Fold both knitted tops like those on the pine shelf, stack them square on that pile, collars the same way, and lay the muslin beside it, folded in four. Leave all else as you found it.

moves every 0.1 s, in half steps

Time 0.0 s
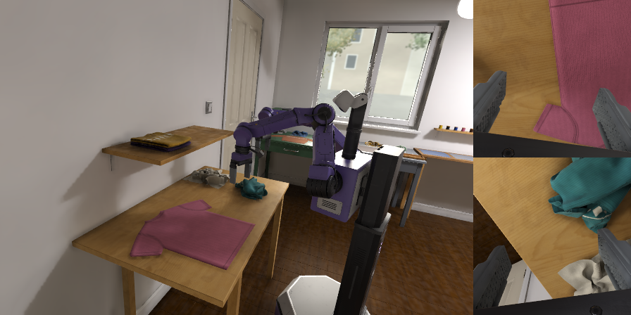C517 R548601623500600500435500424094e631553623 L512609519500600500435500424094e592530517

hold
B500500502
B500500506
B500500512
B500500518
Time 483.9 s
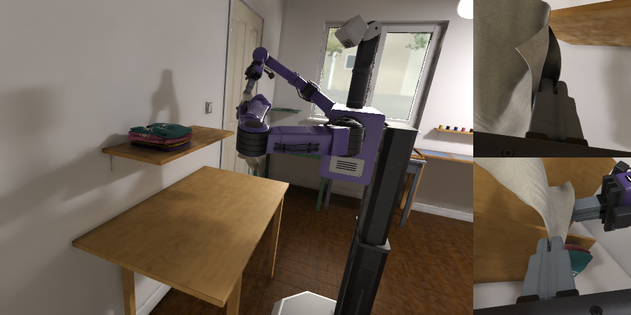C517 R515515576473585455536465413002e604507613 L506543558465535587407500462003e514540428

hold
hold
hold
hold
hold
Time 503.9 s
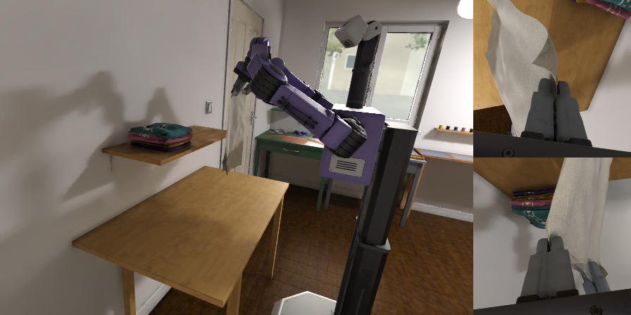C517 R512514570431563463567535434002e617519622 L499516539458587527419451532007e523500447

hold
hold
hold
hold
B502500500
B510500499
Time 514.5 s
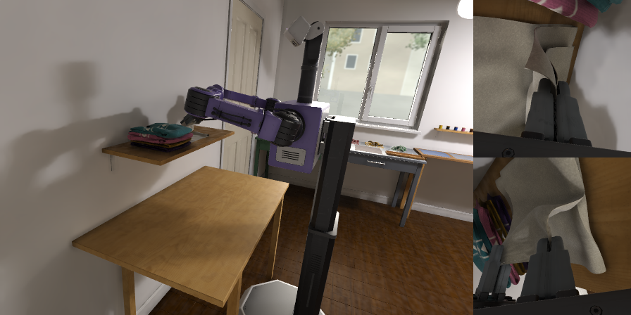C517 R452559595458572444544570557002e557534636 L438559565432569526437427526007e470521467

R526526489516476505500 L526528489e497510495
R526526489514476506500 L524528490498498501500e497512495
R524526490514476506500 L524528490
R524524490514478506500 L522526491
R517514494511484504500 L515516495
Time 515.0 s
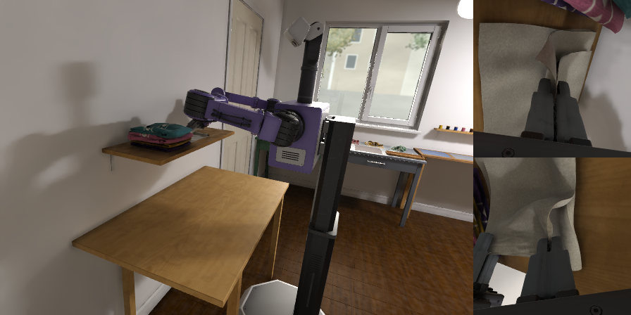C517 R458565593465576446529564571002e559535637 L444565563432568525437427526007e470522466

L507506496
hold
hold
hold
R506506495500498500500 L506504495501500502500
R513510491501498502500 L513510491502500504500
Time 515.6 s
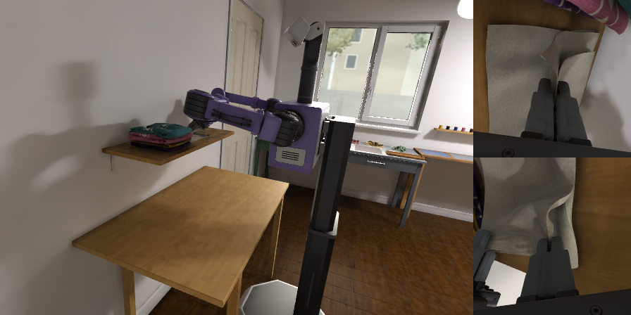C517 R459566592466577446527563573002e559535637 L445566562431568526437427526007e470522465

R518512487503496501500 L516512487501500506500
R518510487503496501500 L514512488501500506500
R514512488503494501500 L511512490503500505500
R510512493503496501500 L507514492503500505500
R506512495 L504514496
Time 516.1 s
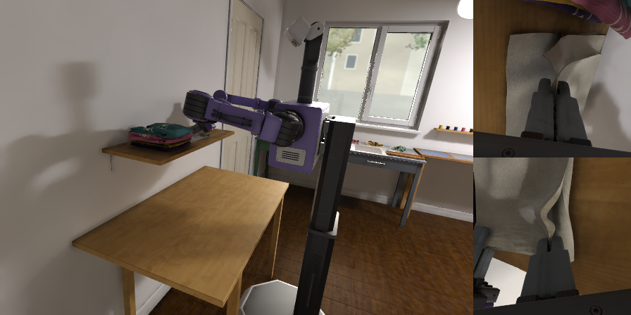C517 R462568590467578446524562575002e561536638 L447568560429565527440424525007e469523464

R503512496 L503512496502500504500
R504512498 L504512498502500504500
R502512499 L504512498
R502512499 L502512499500500504500e497510499
R501510497 L502510499e497510499
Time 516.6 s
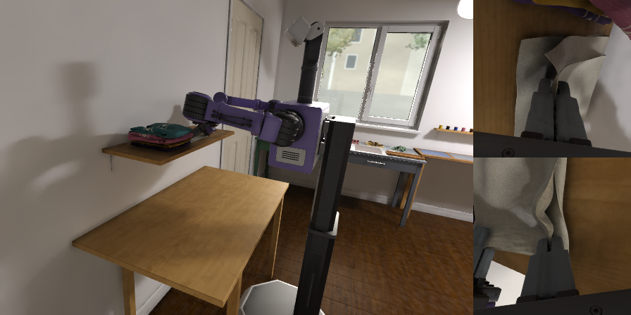C517 R463572589467578447524562575002e562537638 L448572559427562527443422524007e469524464

R501506497 Le498510501
hold
R500500500
hold
R500500500
hold
R500500500500498500510 L499500498501500502503
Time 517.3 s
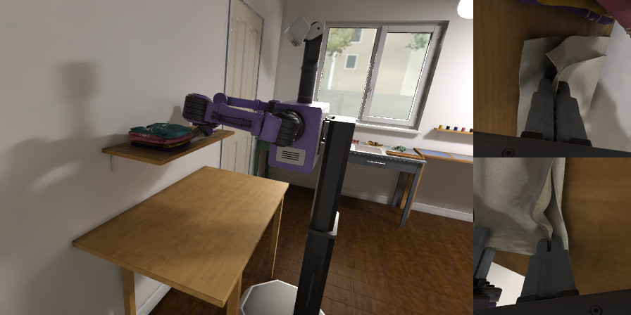C517 R463572589467578447524562575002e562537639 L448572559426562527443422524007e469526464

R500498500500500500507 L499498498
R500496500 L500496500500500500507
R500494500 L500494500
R500494500500500500510 L500492500500500500509
L500494500
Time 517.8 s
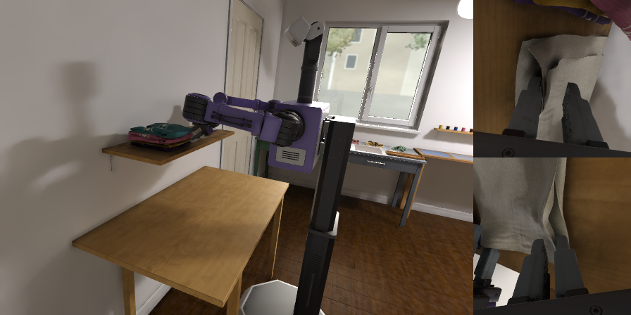C517 R463571589467578447524562575016e562537638 L448571559426562527443421524026e469525464

R502496499500500500507
R501496502 L504498498
R504496507 L509498496
R506496513 L516498492
R510498520 L522498491
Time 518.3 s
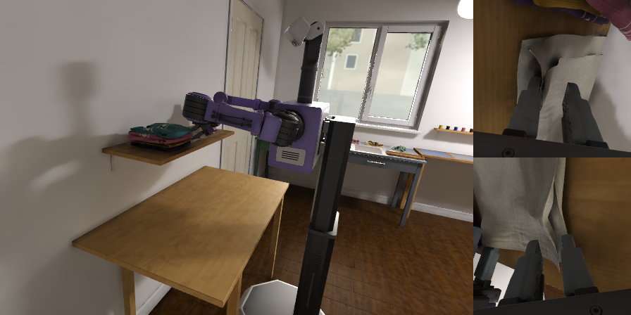C517 R463571590467578447524562575023e563536639 L449571559426561527443421524026e469524463

R510498524500498500503 L529498490
R512498528 L530498489500500500503
R511496526 L531498487
R511494526 L531498487e501496497
R512488523 L530492487498498496500e500492496
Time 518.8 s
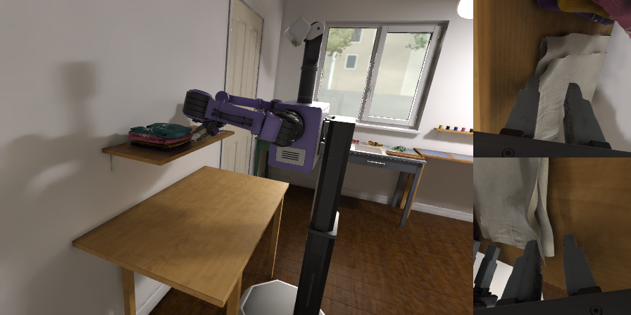C517 R466570596467578446523562575026e566536640 L456570556426561528444421524029e469522463

R511480521500502500503 L530484489497498490500e502490499
R513466521 L530472492496500488500
R513456521 L532464493494500487500
R514446520 L532456493494500487500
R513446518 L532454493495500489500
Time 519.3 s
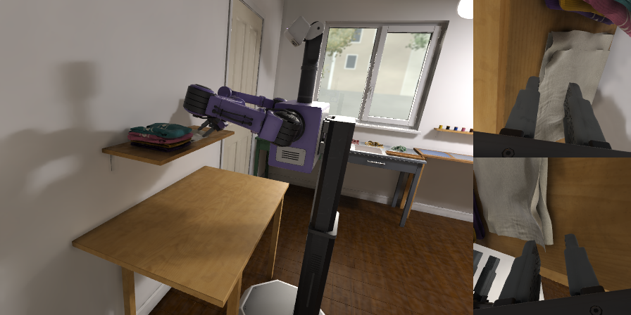C517 R468562601467578447524562575029e569533641 L463564554431568525437427526029e471517462

R510460511 L522466496496500493500
R504482504 L510484497498500496500
hold
hold
hold
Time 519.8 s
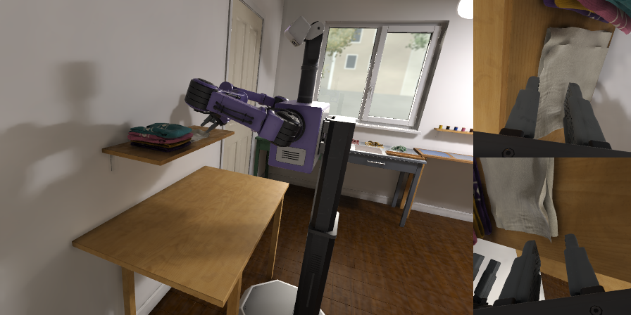C517 R470557602467578447524562575029e570531641 L466560553434571524435429527029e472514462

hold
hold
hold
hold
hold
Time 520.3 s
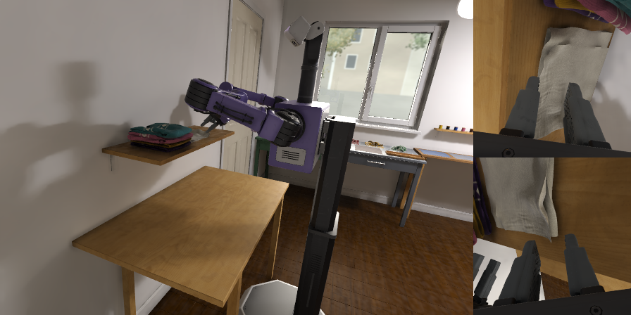C517 R470557602467578447524562575029e570531641 L466560553434571524435429527029e472514462

R513482496508496512509 L509484491499498503509e503490496
R526464489514494524516 L516468483498496505516e508478498
R538450486519494533500 L522456478499494507500
R539450485519494533508 L524454477497494508508
R538450486521494532500 L524456477497494508500
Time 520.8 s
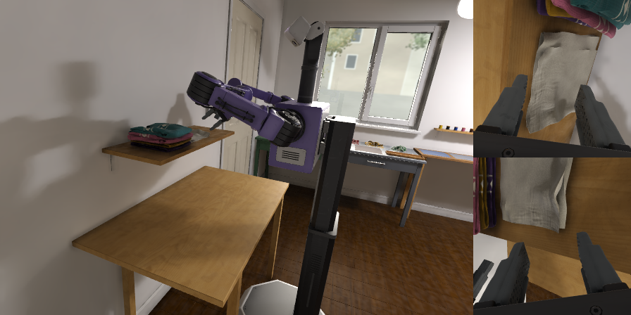C517 R476549600454576454509555583053e579530643 L470552549430568521437427526053e474509461

R535452485521494532507 L521456479496494506507
R533452486521494532500 L519458479496494506500e519462497
R535454485518494531508 L519458479496494506508
R538452486518494531500 L522458478497494508500
R538452486519494533507 L522456478497494508507
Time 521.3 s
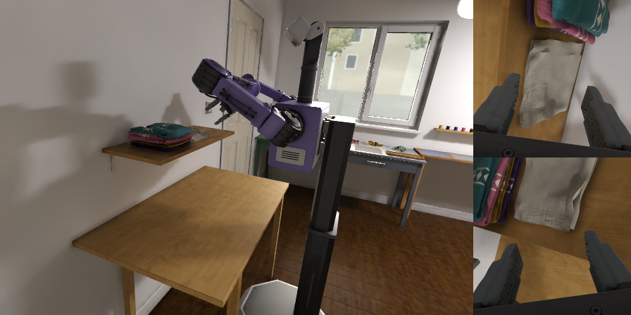C517 R484538597437568464493541591075e591529645 L474542544425564517440424525075e478500460

R536452487521494532500 L522456478497494508500
R535452485521494532508 L521456479496494506508
R535452485520494530500 L521458479498494505500e528464493
R535452485518492531508 L521458479498494505507e528466493
R535452485518492531500 L521458479497494508500e530466492
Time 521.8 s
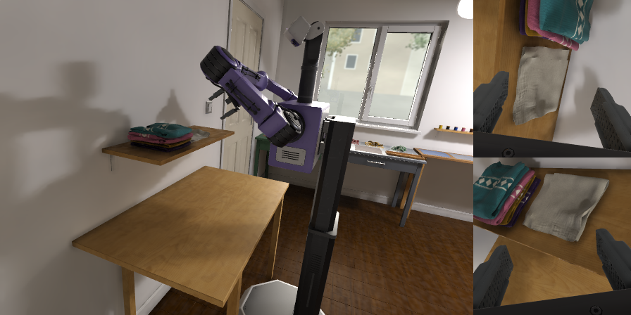C517 R492527593422555470480523595090e603529644 L479533539421560512443421524090e485490458

R534454487518494531500 L519458479497494508500e532466493
R524470490513496521500 L513472487
L505486493
L499498498
R496500500500500500500
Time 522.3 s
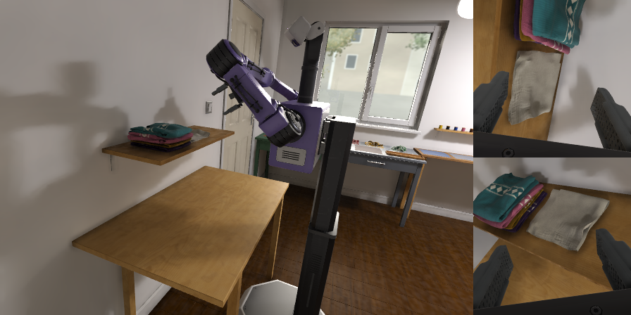C517 R496522592417548472475513596090e609530643 L481528537419558510445420523090e489486457

R496500502
hold
hold
hold
R501500502 L502500499
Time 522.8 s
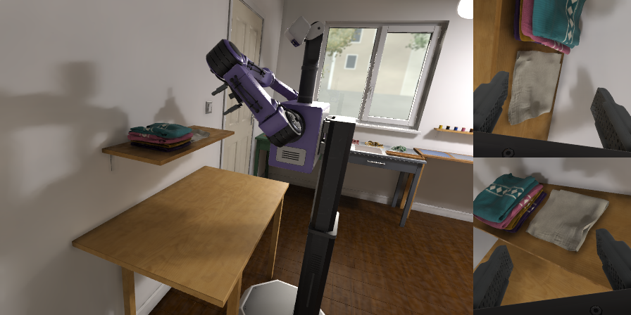C517 R496522592417548472475513596090e609530643 L481528537419558510445420523090e489486457

hold
hold
hold
hold
hold
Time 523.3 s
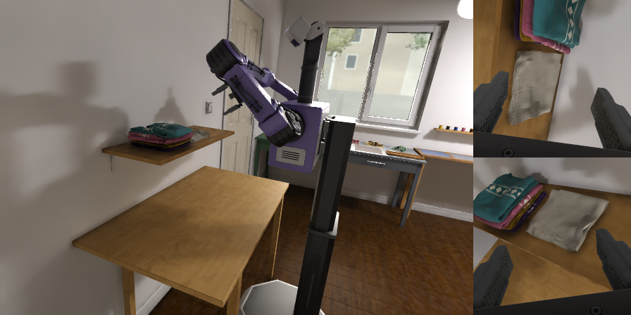C517 R496522592417548472475513596090e609530643 L482528537419558510445420523090e489486457

hold
hold
hold
hold
hold
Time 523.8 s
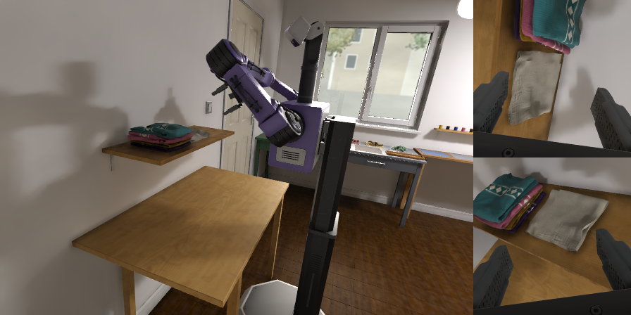C517 R496522592417548472475513596090e609530643 L482528537419558510445420523090e489486457

done
